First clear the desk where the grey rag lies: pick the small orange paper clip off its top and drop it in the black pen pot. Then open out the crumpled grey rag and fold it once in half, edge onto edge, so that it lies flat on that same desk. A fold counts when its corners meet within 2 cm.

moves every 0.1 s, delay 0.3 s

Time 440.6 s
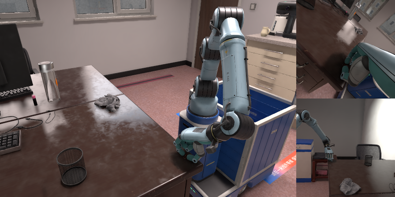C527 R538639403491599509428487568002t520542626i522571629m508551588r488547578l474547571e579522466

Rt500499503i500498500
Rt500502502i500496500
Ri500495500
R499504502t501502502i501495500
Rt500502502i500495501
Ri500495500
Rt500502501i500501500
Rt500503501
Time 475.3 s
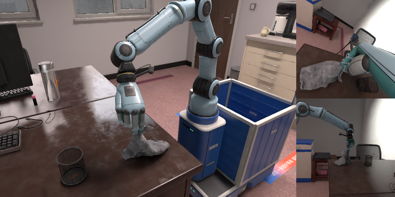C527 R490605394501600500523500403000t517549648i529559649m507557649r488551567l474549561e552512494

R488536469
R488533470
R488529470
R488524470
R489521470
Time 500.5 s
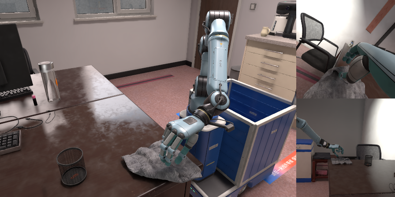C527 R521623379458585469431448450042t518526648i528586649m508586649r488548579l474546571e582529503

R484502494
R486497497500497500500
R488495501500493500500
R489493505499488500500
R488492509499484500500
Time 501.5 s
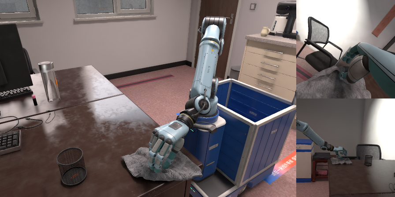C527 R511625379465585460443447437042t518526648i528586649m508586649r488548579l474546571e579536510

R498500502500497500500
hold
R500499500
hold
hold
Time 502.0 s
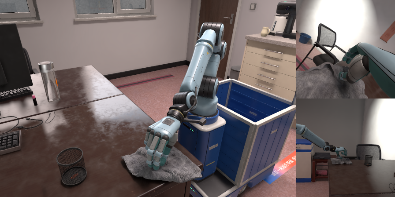C527 R509624381471585456452447430042t518526648i528586649m508586649r488548579l474546571e581542516

hold
R502499500501503499500t500502500i500498500m500497500
R504498500503506497500t500505500i500496500m500495500
R507498500506510495500m500495500
R509498501508513493500t500504500i500496500m500495500e493452473
R510500501510516492500t500503500i500496500e493453469
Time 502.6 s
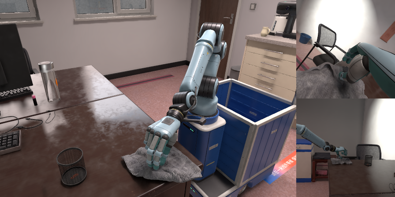C527 R510624381471585457451448430040t518527648i528585649m508584649r488548579l474546571e580538514

R510502502511518491500t500499500i500501500m500499500
R510507501511518490500t500505499i500498500m500497499r500500499l501500499
R510510501510518489500t500501500m500499500r500500501l501500500
R508512500509517489500t500504500i500498500m500498500r500500499
R505512499508515490500t500498500m500501500r500500501l500500501
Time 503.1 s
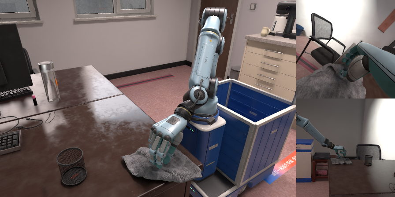C527 R513624382473593474431462438030t518531648i528581649m508578649r488548579l474546570e577519501

R502512499506511492500t500499500m500501500
R499511499505508494500
R499508499
Rr500500499
hold
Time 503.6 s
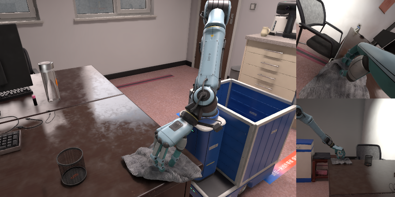C527 R516629383483598489415480452027t518533648i528579649m508578649r488548579l475546571e575515490

hold
R499500498500500499500
R498500495501500498500i500499500m500499500
R497501494502500496500t500504500i500496500m500496500
R498501495502500496500
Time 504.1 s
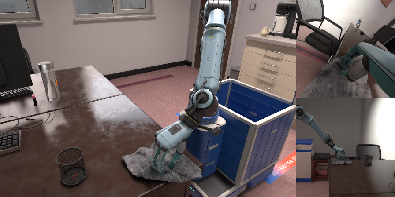C527 R516631382485599492413483454027t518533648i528579649m508578649r488548579l475546571e575515489

Ri500496500m500496500
R500500499t500503500i500496500m500496500
Rt500503500i500496500m500496500
R501500500t500503500i500496500m500496500
Rt500503500i500496500m500496500
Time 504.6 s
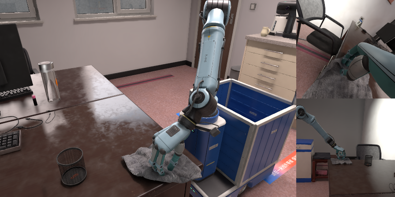C527 R516631381489599494412488454018t518537648i528573649m508572649r488548579l475546571e574515486

R502500500499500501500t499503500i500496500m500495500
R502500501499500502500t499503500i500495500m500495500
R502500501499500503500t500503500i500495500m500495500
Rt500504500i500495500m500495500
Rt500504500i500495500m500495500
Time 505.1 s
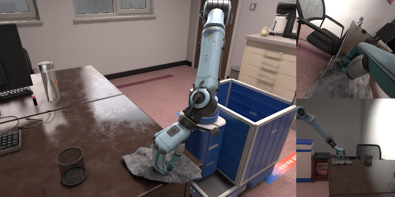C527 R516631381488599493412486454006t518542648i528567649m508565649r488548579l475546571e574515487

Rt500504500i500495500m500495500
Rt500504500i500495499
Rt500504500
R500499500t500505500
R499497499500498499500t500506500
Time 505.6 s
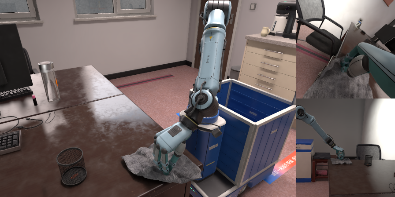C527 R516631381486599493413485454000t518546648i529559649m508559650r488548579l475546571e574516487

R499493498501495498500t500507499
R498489497502490496500t501507497m499496498
R497485496503487495500t501513495i498495498m499493496r500501497l500500497
R496483495504486494500t502518493i497492497m499490495r500500496l501500497
R496483495504486494500t502518493i497492497m499490495l501501497
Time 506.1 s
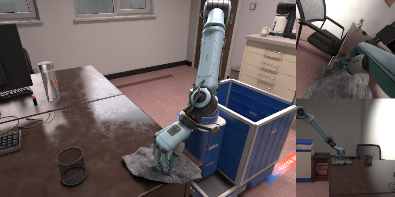C527 R516630380489599493415487449000t518549649i529559649m508559650r488548579l475546571e574514488

R497485495503488495500r500500497l501501497
R498489497501491497500r500500497l501501497
R499494498t500501500i500502500m500503499r500501498l500501498
R500497499500498499500r500501501l500500501
Rt500503499i499500500m500500499r500500503l500499503
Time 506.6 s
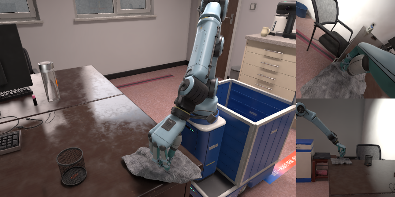C527 R515623378497600497426496433000t518550648i528558649m508558650r488548573l475548566e571509489

Rt500504499
Rt500503499
Ri500499499m500499499l500500501
Rt500502499r500500501
Rt500503499l500500501
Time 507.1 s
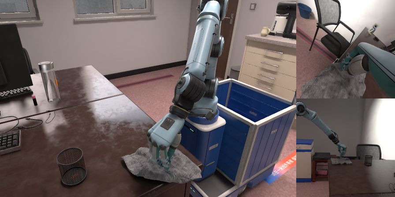C527 R515622378498600497427497432000t518550648i528561650m508561649r489548575l475547568e571509489

Rt500504499i499498499m500498499
Rr500500499l501500499
Rr500500498
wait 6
Rt500503499m499498500
hold
Rr499500500
Rt501502499m500499499
Rr500500501
Rt501503499m500499499
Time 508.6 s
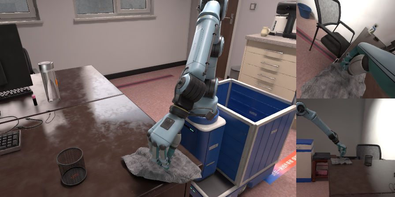C527 R515622378498600497427497432000t518550648i528561649m507561649r488548575l475547568e571509489

Rt500505499m500498499r500501499
R500500501500499500500t500504499i500499500m500499499
R499501502501496500500t500496500i500505501m500506500r500500501l500500501
R497501503501491500500t500485500i501513500m500514500r500500502l500500502
R496502505501485499500t500480500i500513499m500518500r500500502
R495502506501482499500t500485500i500514500r500500502l500500502
R494501505501482499500r500500502
R494501505501483500500r500499502
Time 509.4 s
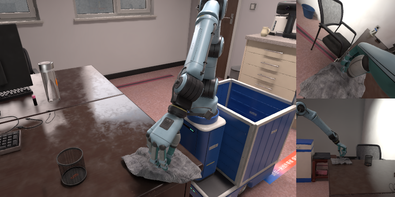C527 R514623379499600498434498425018t518538648i529572649m507574649r488548576l475547569e570508489

R494501505501484500500
R495501505500484500500
R496501504500484499500
R496502503500484499500
R496503503501483499500
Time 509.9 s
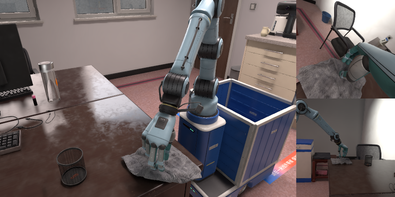C527 R512624382500600499455499411032t518531648i528580650m507581649r488547579l474547571e566506490

R497509503501486500500
R497517503
R498523502
R499521501
R500515500
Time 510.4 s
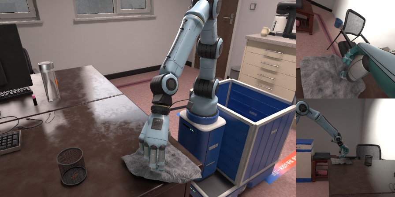C527 R510627383500600501475501403032t518531648i528580650m507581649r488547579l474547571e562508489

hold
hold
hold
Rt500501500i500498500
Rt500505500i500494500m500496500
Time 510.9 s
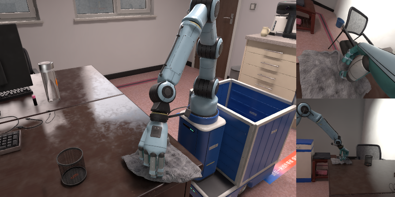C527 R510633383500600500475501403032t518531648i528580650m507581649r488547579l474547571e560511487

Ri500493499m500495500
Rt500505500i500493499m500495500
Rt500504500i500494500m500495500
Rt500504500m500495500
Rt500504500i500495500m500495500
Rt500504500i500494500m500495500
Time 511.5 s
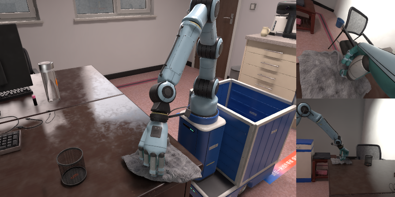C527 R510633383500600500475501403018t518537648i528571649m507574649r488547579l474547571e560510487

Rt500504500i500494500m500495500
Rt500504500i500494500m500495500
Rt500504500i500494500m500495500
Rt500505500i500494499m500495500
Rt500505500m500495500
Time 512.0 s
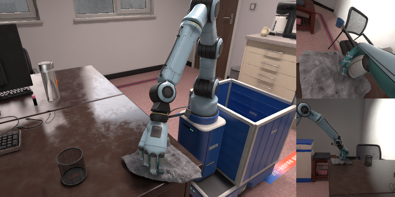C527 R510633383500600500475501403004t518543648i529563650m507566649r488547579l474547571e560510487

R500501500t500505500m500495500
Rt500505500m500495500
Rt500506500
Rt500505499i499498499m500498499
Rt500511496i498494498m499495497r500501498l501500499
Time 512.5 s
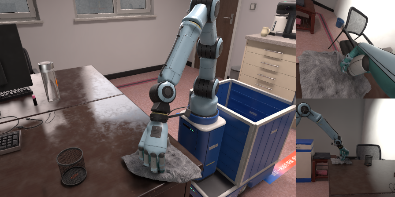C527 R510633383500600500475501403000t518548649i529559649m508559650r488547579l474547571e560511487

Rt501517493i497492497m499491495r500500496l501500497
Rt501519493i496490497m499490495
R500501501r500500496l501500497
Rr500500497l501501497
Rt502519493r500500497
